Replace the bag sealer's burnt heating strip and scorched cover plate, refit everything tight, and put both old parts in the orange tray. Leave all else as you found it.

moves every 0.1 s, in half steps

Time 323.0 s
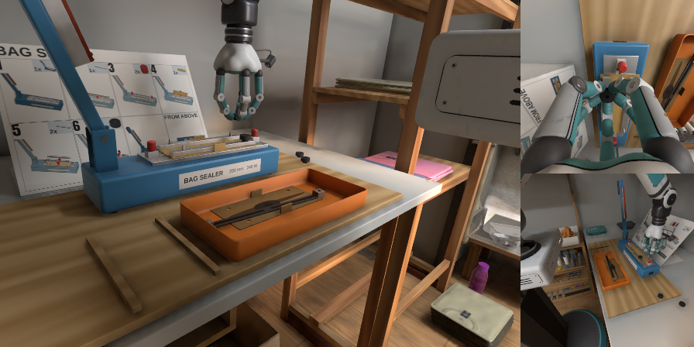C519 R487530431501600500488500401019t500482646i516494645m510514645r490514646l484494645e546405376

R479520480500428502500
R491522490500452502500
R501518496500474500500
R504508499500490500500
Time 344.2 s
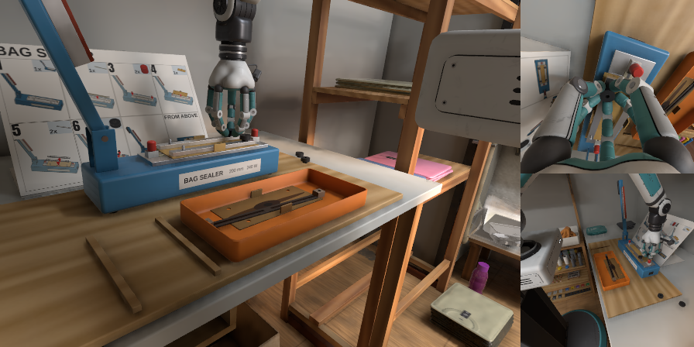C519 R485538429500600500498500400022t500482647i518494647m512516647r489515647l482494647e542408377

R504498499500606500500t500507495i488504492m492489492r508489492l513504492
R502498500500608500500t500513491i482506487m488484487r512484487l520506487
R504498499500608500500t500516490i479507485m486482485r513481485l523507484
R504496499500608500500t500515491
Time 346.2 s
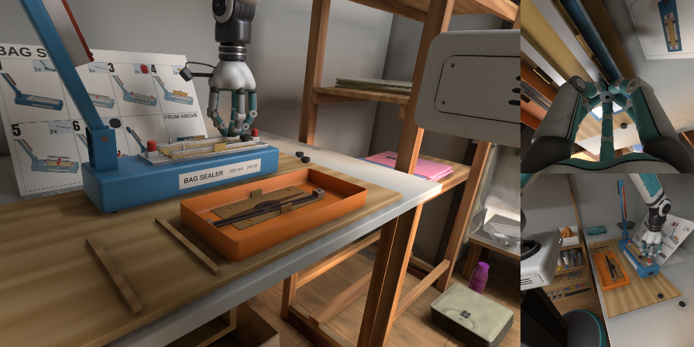C519 R485539429501600500576500565018t500483645i516495645m511513645r490513645l484494645e542409377

R502494500500608500500t500511494i484504491m488488490r510486490l516507490
R504496499500608500500t500504498i495501497m496496497r504495497l506503497
R504496499500604500500t500499500i501500500m501500500r499500500l500499500
R504496499502568500500r499500500l499500500
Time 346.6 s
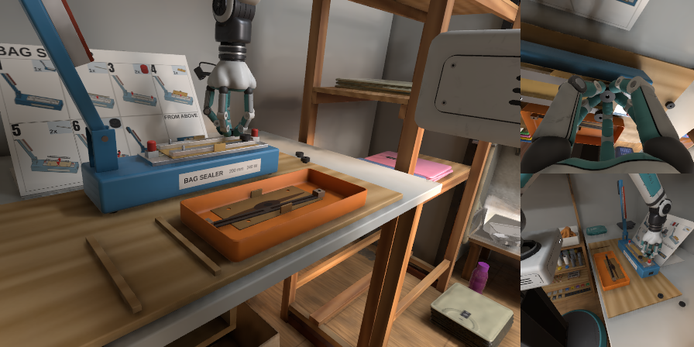C519 R485538429500600499600500496021t500481645i518494646m513514646r490515646l483494646e542409377

R502496500502522500500t500499500m500500499r499500500
R502496500500464500500i500500499m500501499r499500499l500500499
R502498501500418500500t500498499i502500499m501502499r498502499l498499499
R504498499500398502500t500496499i504499499m502503500r498503499l496498499
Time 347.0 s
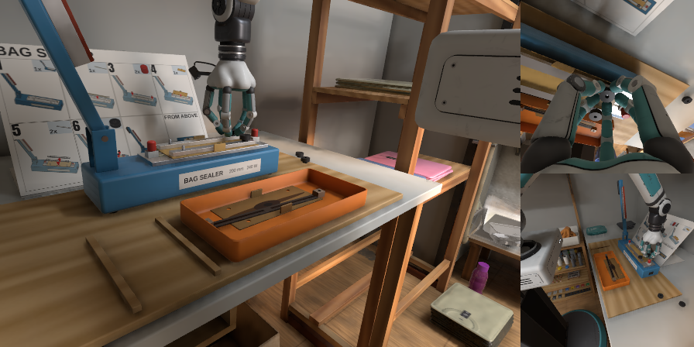C519 R485538429501600500596499529024t500480645i519494645m513516645r488516645l481493645e542409377

R504498499498394500500t500497500i504498500r498504500
R502498500500392500500i502499500
R502498501500392500500t500498501i502499501m501502501r498503501l497500501
R504498499500392500500t500497501i502499501m500503501
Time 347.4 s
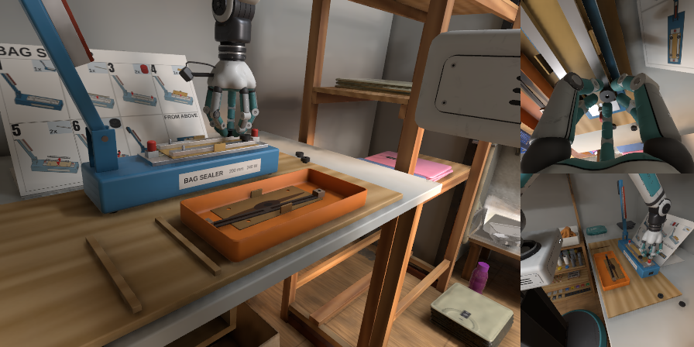C519 R485538429501600500546499589031t500477645i522493645m515518646r486519645l478492645e542409377

R504498499498392500500r499502501l498500501
R502498500498392500500t500498501i502499501m500502501l498500501
R502498500500392500500r499501501
R502498500500392500500
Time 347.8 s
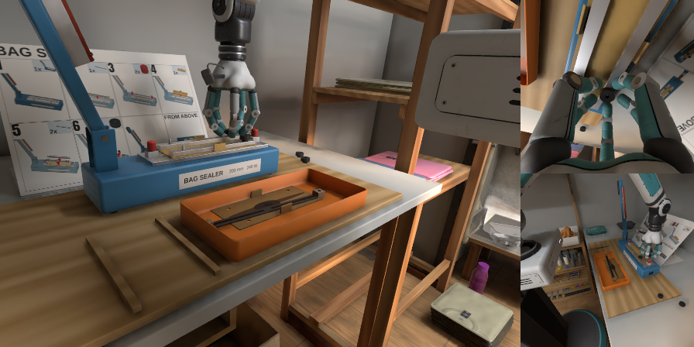C519 R485538429501600500469500595035t500474646i524492646m515521647r485521646l476492646e542409377

R504496499500394500500
R504496499500394500500
R502498500500392500500
R502498500498392500500
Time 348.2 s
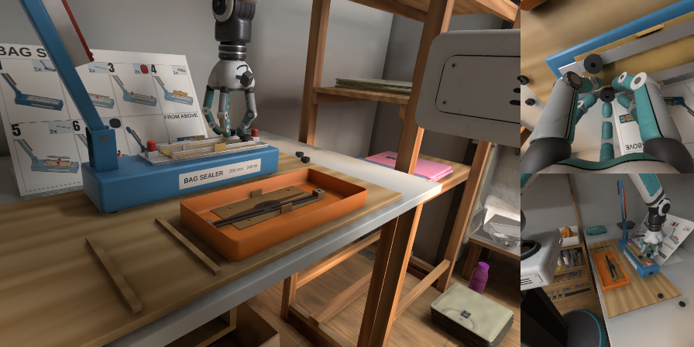C519 R485538429500600500410500544036t500474647i524492646m515521647r485521647l475492646e542409377

R502498500498392500500
R502498501500392502500
R502498500500392502500
R504498499500394500500
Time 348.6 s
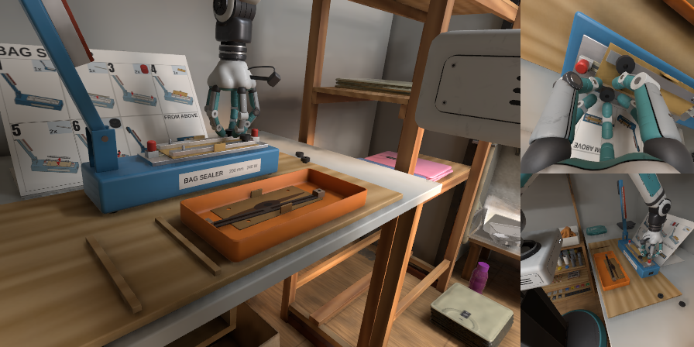C519 R485538429500600500406500467036t500474647i524492646m515521647r485521647l475492646e542409377

R504498499500394500500
R502498500500392500500
R502498500500392500500
R504498499500392500500
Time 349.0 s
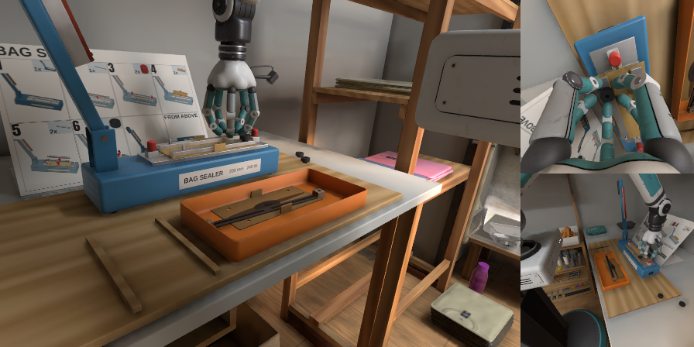C519 R485538429500600500457500410036t500474647i524492646m515521647r485521647l475492646e542409377

R504498499500392500500
R502496501500392502500m499499500r501499500
R502496500500394502500t500504500i497501500m497496500r503497500l503501500
R504498499500394500500t500505500i494502500r503496500l507502500
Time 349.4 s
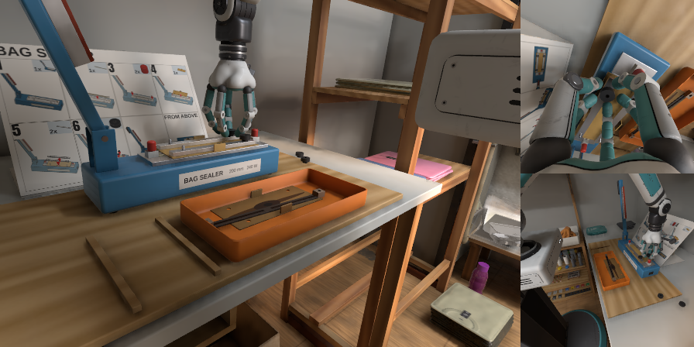C519 R485538429500600500534500406032t500476647i524492646m514519647r486520647l476492646e542408377

R504498499500420500500t500505500i491503500m497495500r503496500
R502498500500462500500t500505500i496501500m497495500r503495500
Rt500505500i496501500m497496500r503496500l505502500
Rt500503499i496501498m497496498r503496498l505502498
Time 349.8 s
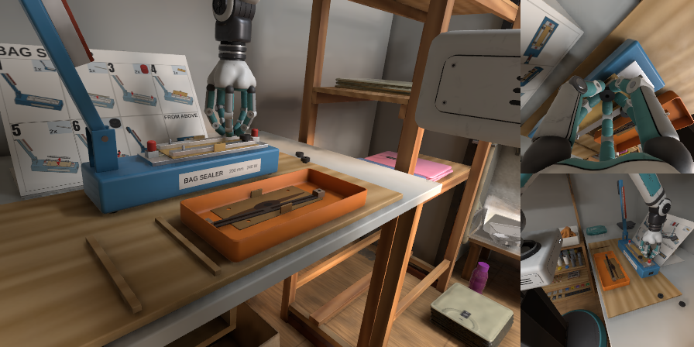C519 R485538429500600500558500418022t500481647i518494647m511515648r489515647l482494647e542409377

Rt500508495i487504493m492489492r507490493l512504493
R504498499500528500500t500511492i483506489m489485488r510486489l517505489
R502498501500570500500t500511493r509488491l516505490
R502496501500598500500i484506491m491487491r508488492l515505491
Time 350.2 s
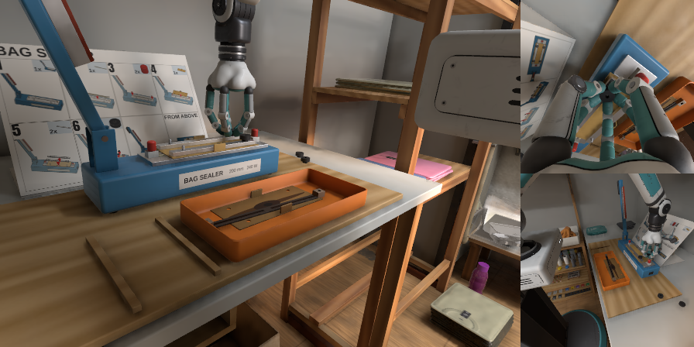C519 R485538429500600500528500404019t500482645i516494645m510514646r491514645l484495646e542409377

R504496501500608502500t500511494i484506490m491485490r508487491l516505490
R504496499500608502500t500514492i480507487m488482487r510484488l519506487
R504496499500608500500t500515491i478508485m487480485r511482486l522507485
R504496499500608498500r511482487
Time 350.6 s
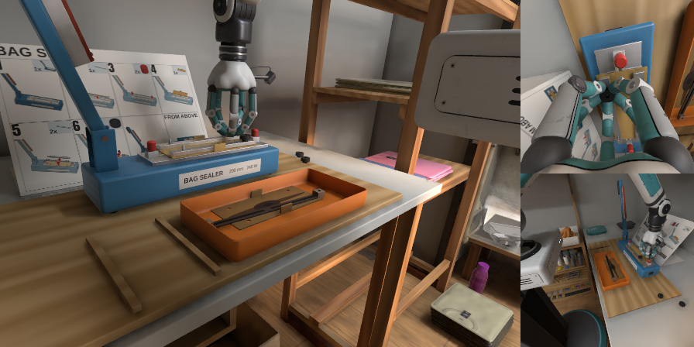C519 R485538429500600500451500413018t500482645i516495645m510514646r491514645l484495645e542409377

R504496499500608500500
R504496499500608500500
R504496499500608500500
R504496499500608500500
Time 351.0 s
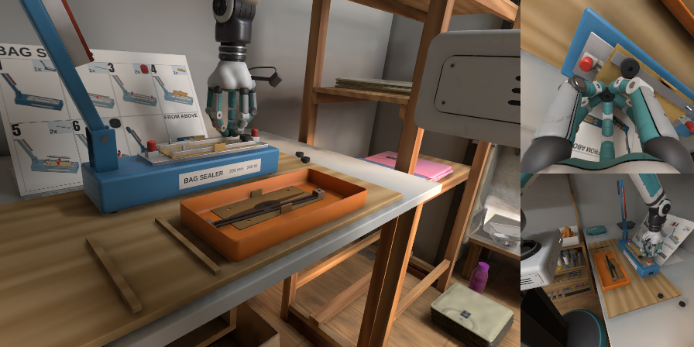C519 R485538429500600500403500474018t500482645i516495645m510514646r491514645l484495645e542409377

R504496499500608500500
R504496499500608500500
R504496499500608500500
R504496499500608500500
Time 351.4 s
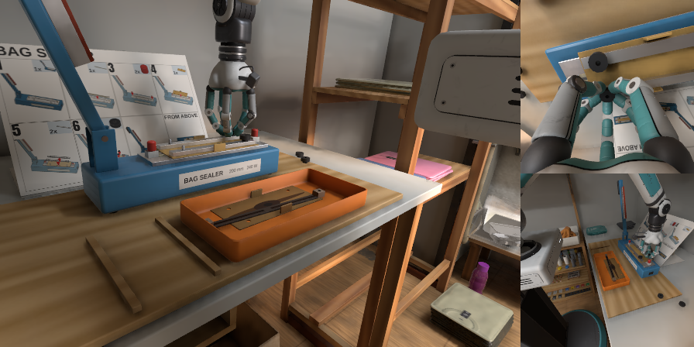C519 R485539430500600500414500551018t500482645i516495645m510514646r491514645l484495645e542409377

R504496499500608500500
R504496499500606500500m489480485r510483488
R504496499500606500500
R502496500500608500500
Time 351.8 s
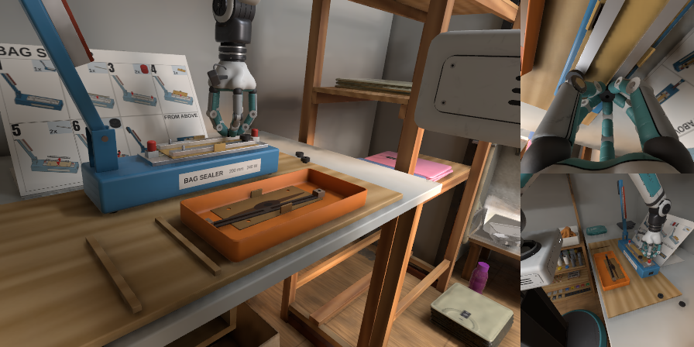C519 R485539430500600500475500597018t500482645i516495645m510514646r491514645l484495645e542409377

R502496500500608500500
R502496500500608500500
R502496500500608500500
R502496500500608500500
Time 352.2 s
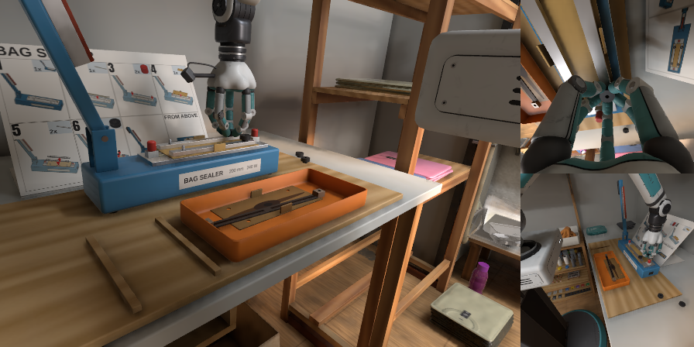C519 R485539429501600500552500585018t500482645i516494645m510514646r491514645l484495645e542409377

R502496500502608500500
R502496500502608500500
R502494500500608502500
R502494500500608502500
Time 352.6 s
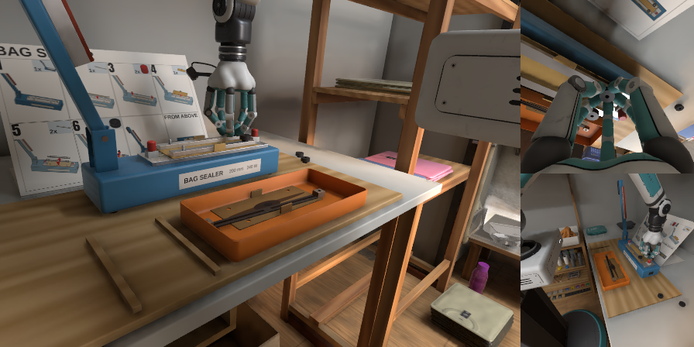C519 R485539429500600500597500522018t500482645i516493645m511513645r492514645l484496645e542409377

R502496500500608500500i478509485m488480485r508482488
R502494500500608500500i479511485r507481488l522504485
R502494500500596500500m486483486r505480488l523502486
R502494500500556500500i480514485m485483486r504479488l523500486
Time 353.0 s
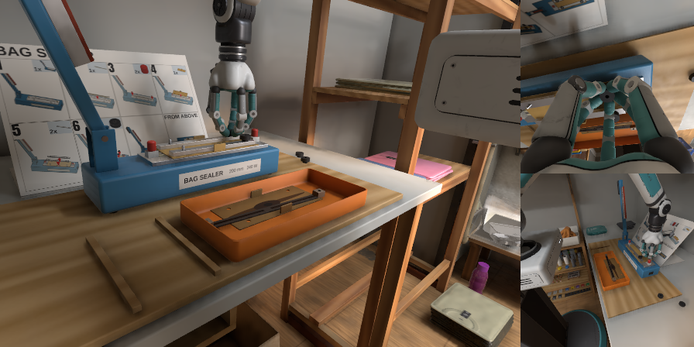C519 R485539429500600499588500453018t500482645i515491645m513511645r493515645l484498645e542409377

hold
Ri480515485m484484486l523499486
hold
Rt500510495i486508491m489489492r505487493l516501492
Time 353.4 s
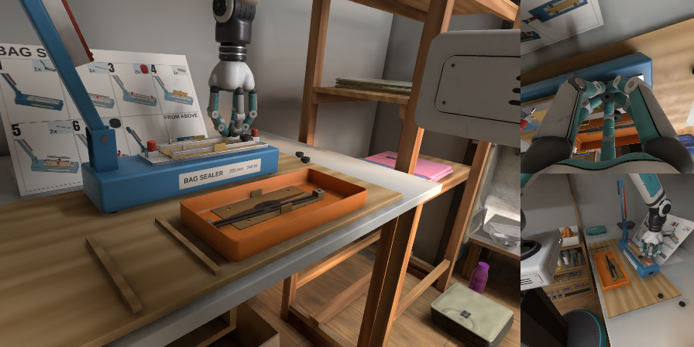C519 R485539429500600499587499451018t500482645i515492645m512512645r493515645l484497645e542409377

Rt500502499i497502498m498497498r501496498l504500498
Rt500499500i500499500m501500500r500501500l500501500
Ri501500500l499500500
R502496501500486500500t500499499m500500499r499500499
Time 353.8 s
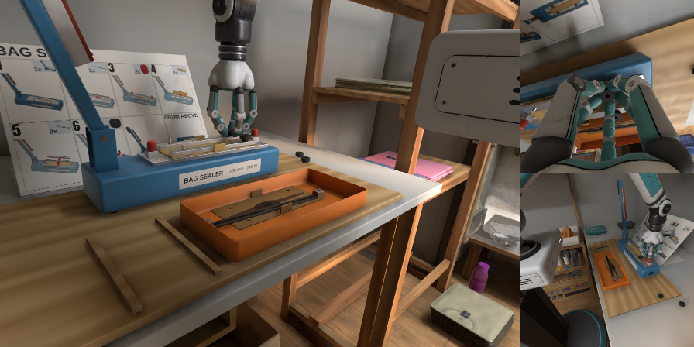C519 R485538429500600499588500452022t500481645i517491646m514513646r493518646l482498646e542409377

R504498499500446500500i501500499m500500499r499500499l500499499
R504498499500410500500t500496500i503499499m502502499r497502499l497498499
R504498499500396500500i503499500m502502499l496498499
R504498499500394500500i503499500m502502499
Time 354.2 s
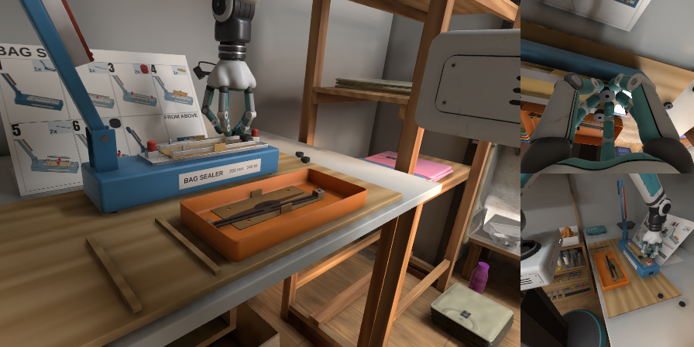C519 R485538429501600500599499514028t500477645i519490645m515515645r490519645l479495645e542409377

R504498499500392500500i503500501m502503501r498502501l497499501
R502498500500392500500t500500502i501503502m497502502r497499502l500498502
R502498500498392500500t500503502i499504502m496501502r498497502l502499502
R502498500498404500500t500503501i497503501m496499501l504499501
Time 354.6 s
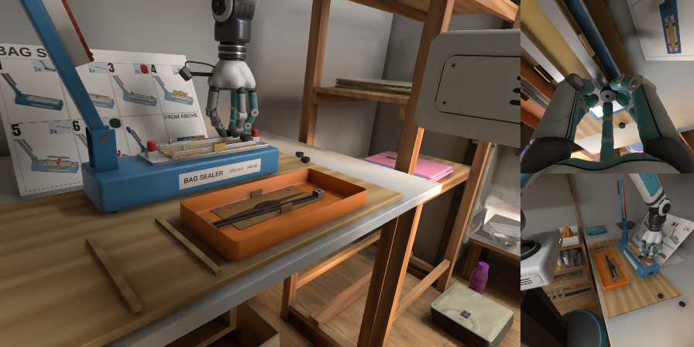C519 R485538429501600500560500580028t500478647i521493647m513518647r487518647l478494647e542409377

R504498499500444502500t500505500i495503500m496496500r502496500l505501500
Rt500505500i495502500m497496500r503496500l506501500
R504498499500498500500t500503499i495502498m497496498r503496498l505501498
Rt500508496i488504493m493490493r507490494l511504494
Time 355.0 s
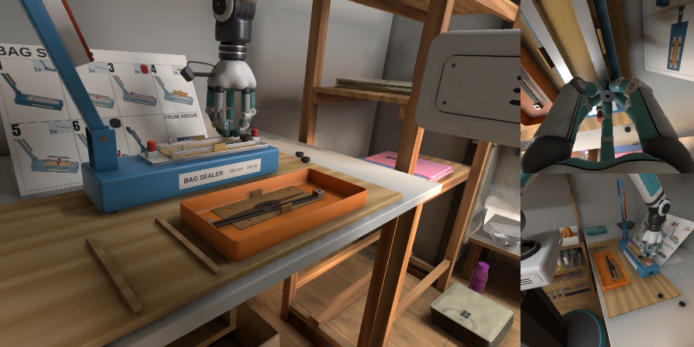C519 R485538429500600500546500589021t500482647i518494648m511515647r489515647l483494647e542408377

Rt500511493i483505489m490486489r510487490l515505490
R502498500500514500500t500510494m491487491r509488491l513505491
R502496500500554500500t500510494i484506490m490487491r510487491l514504491
R502496500500590500500t500510494i484507490m490487491
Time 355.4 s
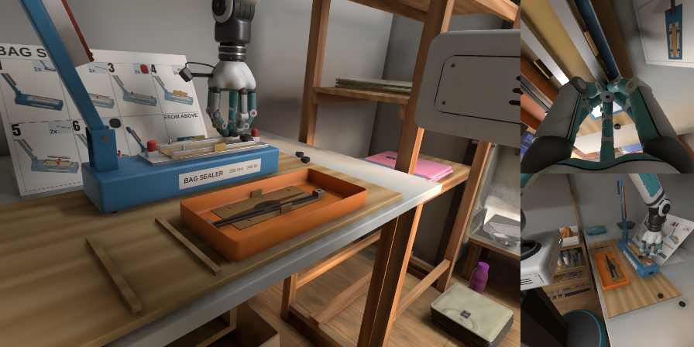C519 R485539429501600500568500574018t500483645i516492646m512513646r491515646l483497645e542409377

R502496501500606500500t500510494i484509489m488488490l516502491
R502496501500610502500t500512493i482512487m485487488r508483489l519499489
R504496501500610502500t500514492i480515485m482486486r508480487l522498488
R504494501500600500500t500515491i479516484m480486485r507478486l524496486
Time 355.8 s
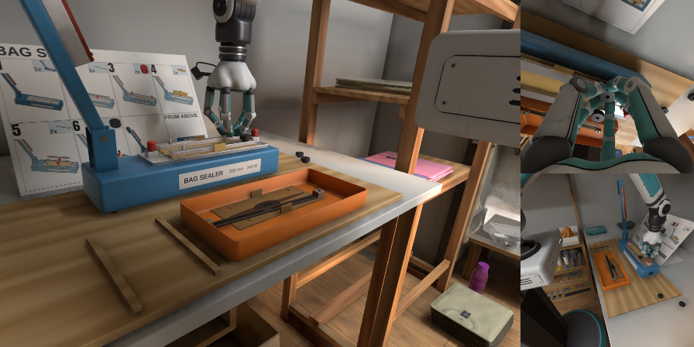C519 R485539429500600500600500505018t500483645i515491646m515510645r494516645l483499645e542409377

R504494501500574500500i480516484m479488486l524495487
R504498499500486500500i480517484m477489486r505478487l524494487
Ri481518485m476489486r503476487l523495487
Rr503476486l522499487
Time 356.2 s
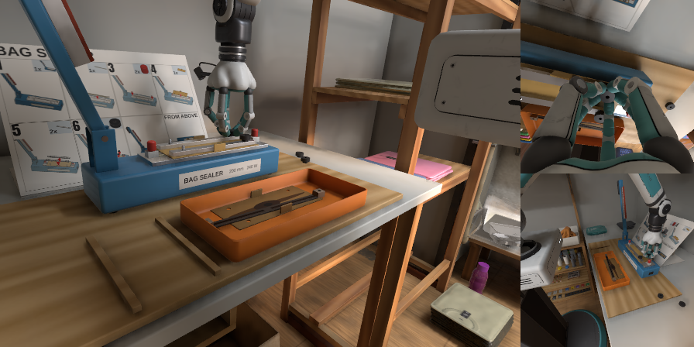C519 R485539429500600500600500503018t500484645i515493646m513511645r492515645l486492645e542409377

R504498499500500500500r506477486l520504487
hold
Rt500511494i484508490m486488490r508484490l516504491
R504498499500498500500t500504498i495504497m494497497r502493497l506501497
R504498499500494500500t500499500i500499500m500501500r499500500l500499500
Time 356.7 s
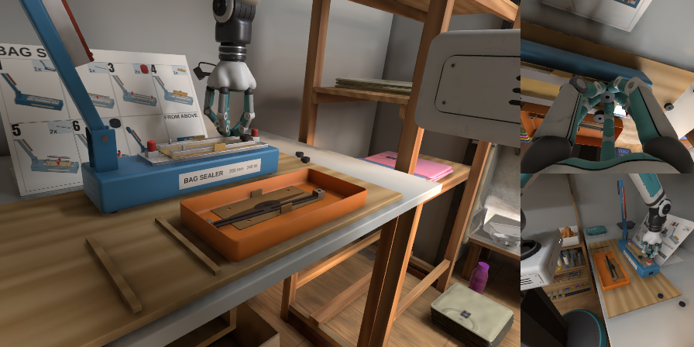C519 R485539429500600500600500505019t500483646i516493646m514511646r493516646l485492645e542409377

R504498499500494500500i501500500m500501500r499500500l500499500
R504498499500494500500t500499500r499500500l500499500
R504498499500496500500i500501499m500501499r499500499l500500499
R504498499500496500500t500498499i502500499m501503499r498502499l497499499
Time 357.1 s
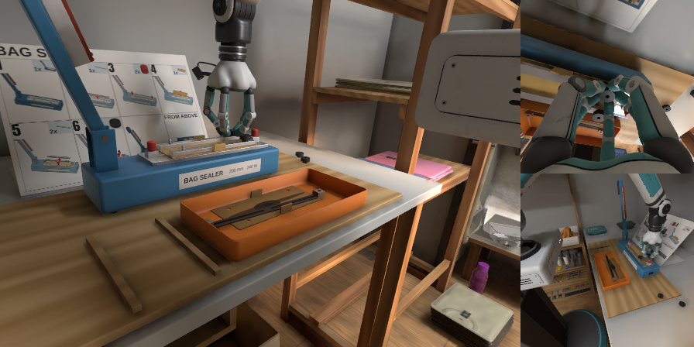C519 R485538429500600500600500509022t500481646i518492646m515512645r491517645l484491645e542409377

R502490500t500494500i507500500m502507500r495505500l493499500
R504480499500496500500t500492500i508500500m501508501r495504501l492500501
R507464502500484502500t500495501r495503501
R516456506500470502500i502500501r497501501l497501501
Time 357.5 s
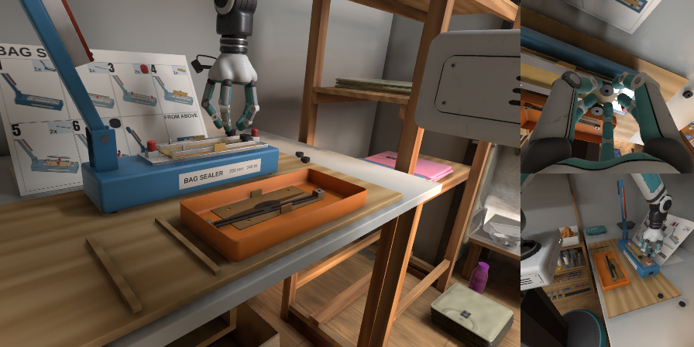C519 R486533430499600500598501518035t500474646i525492646m516520646r486521646l476491646e543407376

R532458515500452500500m500501501
R551470523500436500500
R570492532500424500500
R586512541500418500500m499500500
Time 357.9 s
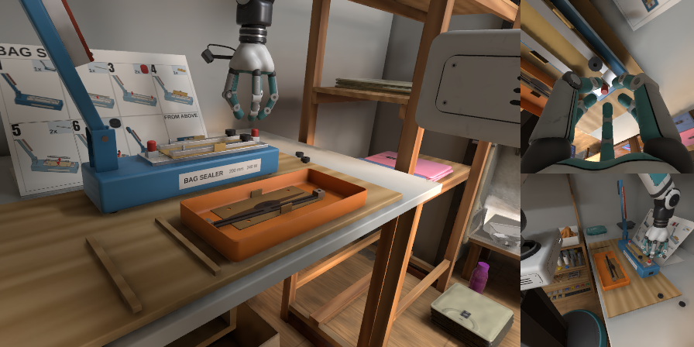C519 R497530435500600500578500562036t500474646i525492647m516521647r485521646l476492646e550402376

R595522545500414500500
R600526546500414500500
R600526546500414500500
R597528544500414498500
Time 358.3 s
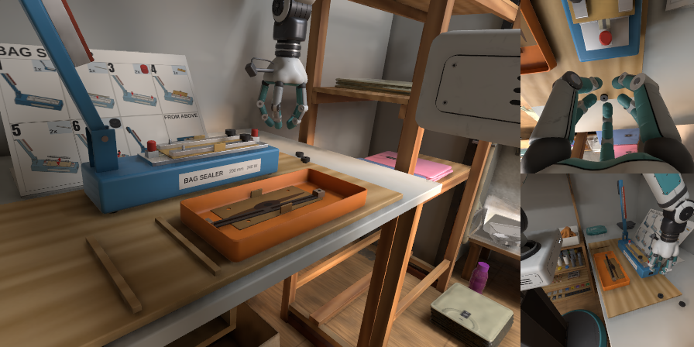C519 R518535446499600499527501596036t500474646i525492647m515521647r485521646l476492646e557402383

R590534542502414500500
R579542536502416500500
R560544527500428500500
R539542517500442498500
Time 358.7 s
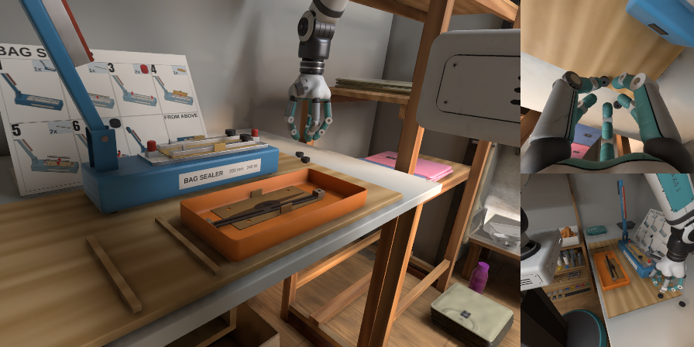C519 R532544453500600499471501596036t500474646i525492647m515521647r485521646l476492646e563406390

R521534509502462500500
R509524502502478500500
R504510499
R501502498
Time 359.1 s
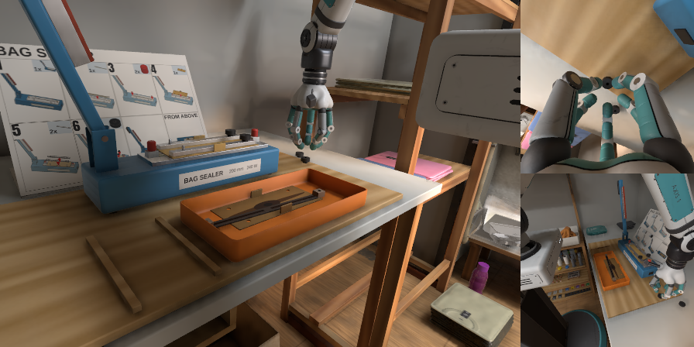C519 R534549454500600500457500590036t500474646i525492647m515521647r485521646l476492646e563410393

hold
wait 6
R500498498
hold
hold
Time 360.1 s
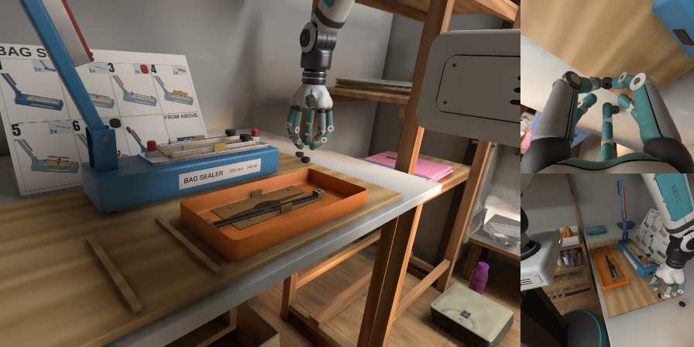C519 R534549454500600500458500591036t500474646i525492647m515521647r485521646l476492646e562409393

hold
R502510500
R502522500
R502536500
